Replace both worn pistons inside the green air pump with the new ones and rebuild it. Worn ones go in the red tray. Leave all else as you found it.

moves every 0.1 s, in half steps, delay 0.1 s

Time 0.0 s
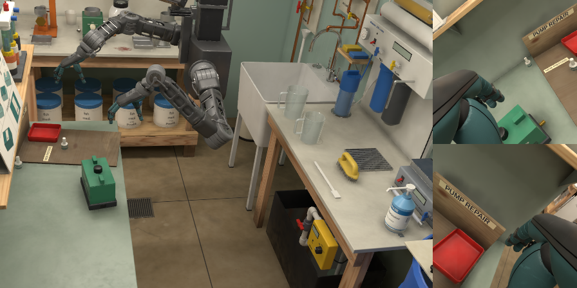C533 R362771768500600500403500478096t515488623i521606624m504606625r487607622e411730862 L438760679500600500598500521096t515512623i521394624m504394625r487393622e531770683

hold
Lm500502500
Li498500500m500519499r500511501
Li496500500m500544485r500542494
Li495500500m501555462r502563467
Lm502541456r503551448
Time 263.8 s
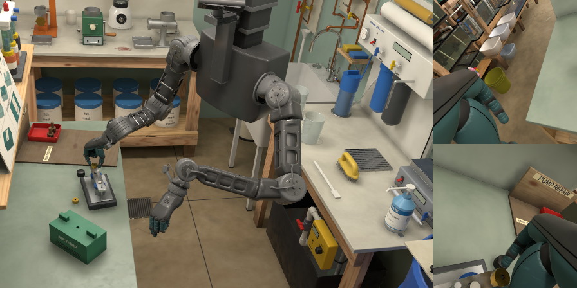C533 R410807665500600500406500534016t515524624i515569625m506542571r490540565e466778741 L486790559500600500554500584015t515475624i515431626m507457574r490460566e589756586

R483478456500440500500e455480521
R477496444500424500500m500501501e452476525
R474506437500420498500e451474520
R474522437500420498500e452472517
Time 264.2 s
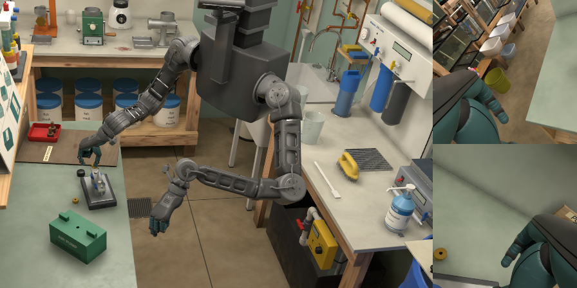C533 R406803656500600500400500490017t515524624i515569625m506543574r490540566e457774744 L486790559500600500554500584015t515475624i515431626m507457574r490460566e589756586

R474536437498420500500e452470513
R476556438498420500500
R476570438498420498500
R478568447498430498500
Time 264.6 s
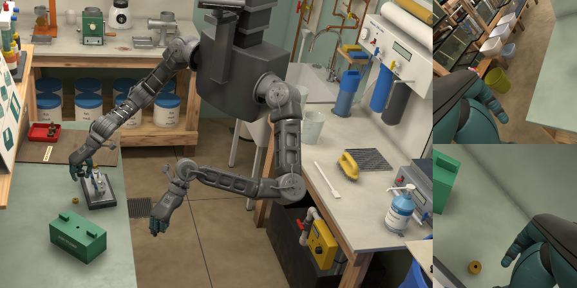C533 R401812642500600501423500436017t515524624i515569625m506544574r490540566e447768746 L486790559500600500554500584015t515475624i515431626m507457574r490460566e589756586

R482554458498444500500
R489534473498466500500
R494514489498486500500
hold
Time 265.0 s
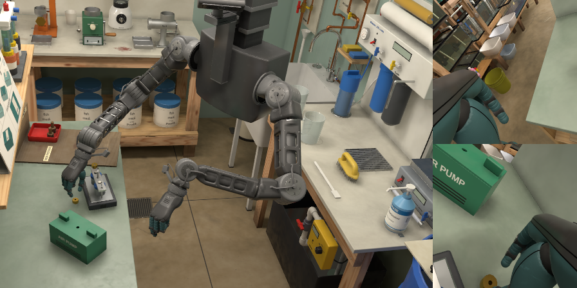C533 R398822634500600501449500414017t515524624i515569625m506544574r490540566e440764741 L486790559500600500554500584015t515475624i515431626m507457574r490460566e589756586

hold
R500520500t500499500i500501500
R500540500500502500500
R502546500
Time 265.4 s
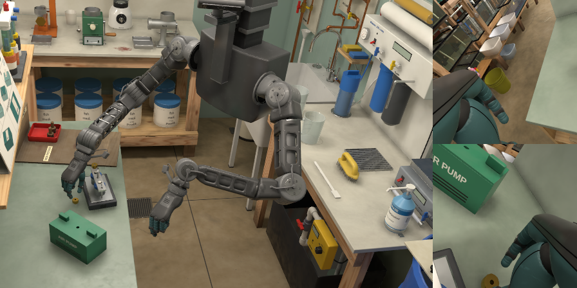C533 R397825634500600500449500414017t515524624i515569625m506544574r490540566e440764740 L486790559500600500554500584015t515475624i515431626m507457574r490460566e589756586

R500538500
R500522502
hold
R500500500
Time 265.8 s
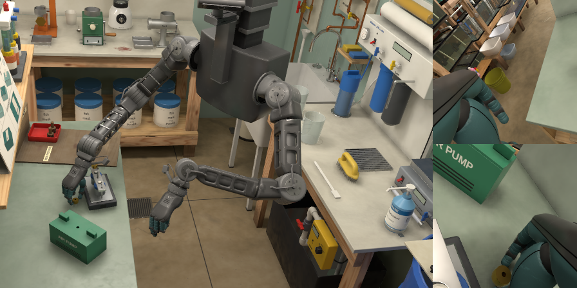C533 R398831634500600500449500414018t515523624i515570625m506544574r490540566e442766739 L486790559500600500554500584015t515475624i515431626m507457574r490460566e589756586

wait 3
Rt500506500i500495500
hold
Ri500495500
Rt500505500i500495500
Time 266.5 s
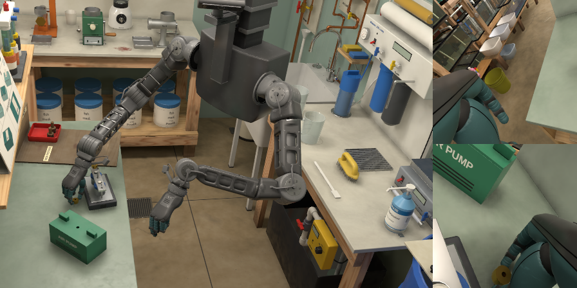C533 R398831634500600500449500414013t515527625i516567626m506544574r490540566e442766739 L486790559500600500554500584015t515475624i515431626m507457574r490460566e589756586

Rt500502499i500497499
Rt501509497i501491497m500500498r500500498
Rt501515495i502485495m500500497r500500497
Rt501517495i502484495m500500497
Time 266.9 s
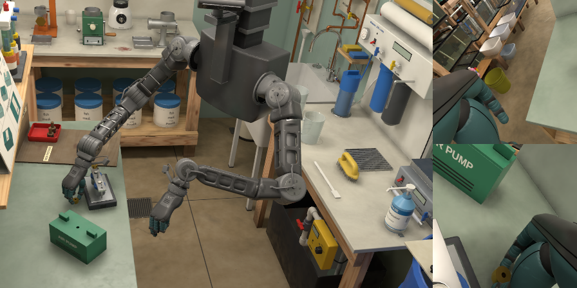C533 R398831634500600500449500414009t515529624i516564625m506544574r490540566e442766739 L486790559500600500554500584015t515475624i515431626m507457574r490460566e589756586

R500498500m500500497r500500497
R500494500m500500497r500500497
R502482500500494500500m500500497
R506464499500480500500m500500497r500500497
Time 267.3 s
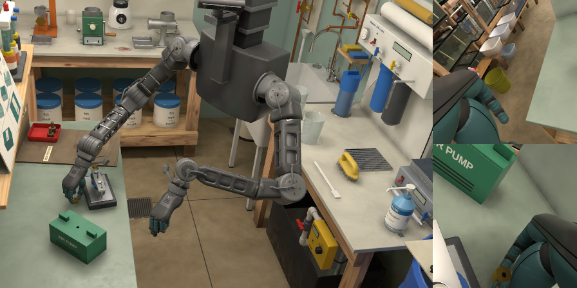C533 R398831634500600500449500414008t515530624i515563625m506544570r490540562e442766739 L486790559500600500554500584015t515475624i515431626m507457574r490460566e589756586

R512454500500460500500
R518456500500438500500m500500497r500501497
R524462501500426498500
R526464501500422498500m500500497r500501498
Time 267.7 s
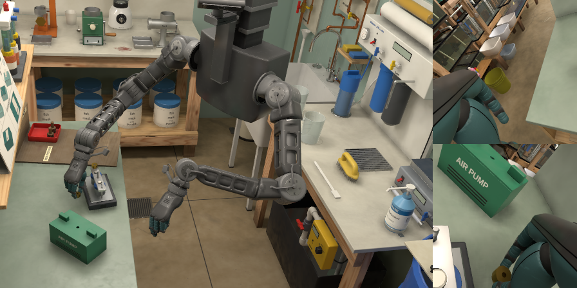C533 R400823634499600500475500403008t515531624i515563625m507544566r490541558e435760742 L486790559500600500554500584015t515475624i515431626m507457574r490460566e589756586

R526464501500420498500
R527464499500420498500
R527464499498420498500m500501499r500502499
R527464499500420498500
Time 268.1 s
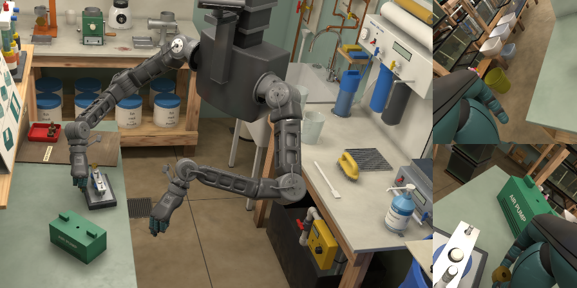C533 R406815634499600500533500405008t515531624i515563625m507544564r490542556e428753739 L486790559500600500554500584015t515475624i515431626m507457574r490460566e589756586

R529464500500420498500
R527464497500420498500
R527468499500420500500
R527470499502420500500
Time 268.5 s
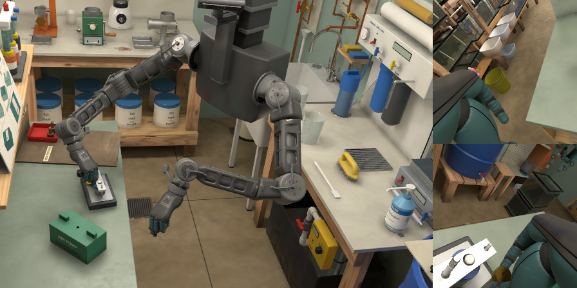C533 R412807634500600499580500440009t515531624i515563625m507545563r490543556e424750728 L486790559500600500554500584015t515475624i515431626m507457574r490460566e589756586

R526476501502420498500
R527484499502420498500
R527490499502422500500
R529492500502422500500
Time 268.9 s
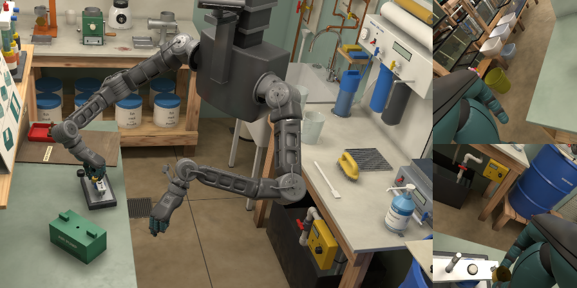C533 R418802635500600499600500496009t515531624i515563625m507545563r490543556e423747715 L486790559500600500554500584015t515475624i515431626m507457574r490460566e589756586

R522502501500432500500e495476454
R516516499500452500500e496480469
R506520501502474500500e502492480
hold
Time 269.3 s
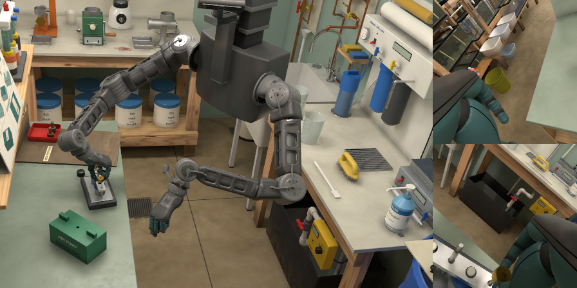C533 R422803635500600499590501543009t515531624i515563625m507545563r490543556e423743706 L486790559500600500554500584015t515475624i515431626m507457574r490460566e589756586

R500502500500498500500
hold
R500500500
hold
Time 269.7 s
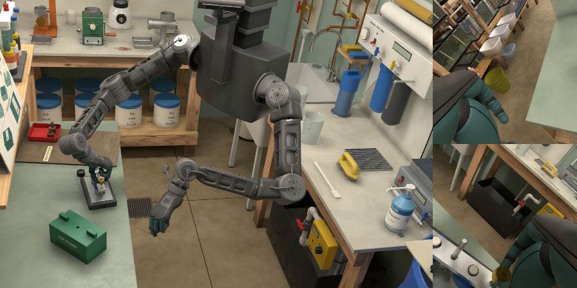C533 R423804635500600500588500547009t515531624i515563625m507545563r490543556e424743704 L486790559500600500554500584015t515475624i515431626m507457574r490460566e589756586

R502500498
R502504498
R500506500
R500508500
R500510500
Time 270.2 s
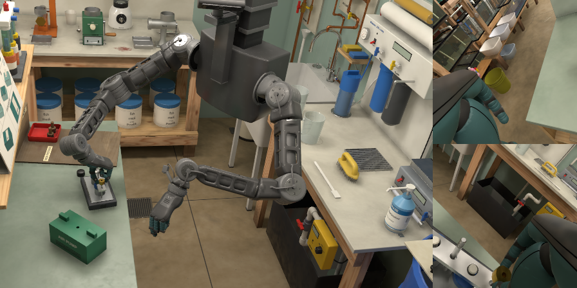C533 R423805635500600500588500547009t515531624i515563625m507545563r490543556e424743704 L486790559500600500554500584015t515475624i515431626m507457574r490460566e589756586

R500510500
R500510500
R500508500
R500510500
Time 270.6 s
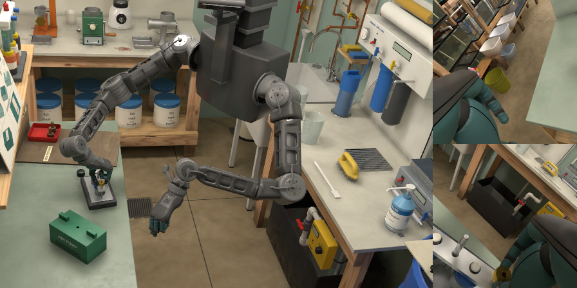C533 R423807635500600500588500547008t515531624i515563625m507545563r490543556e424744704 L486790559500600500554500584015t515475624i515431626m507457574r490460566e589756586

R500510500
R500510500
R500506500
hold
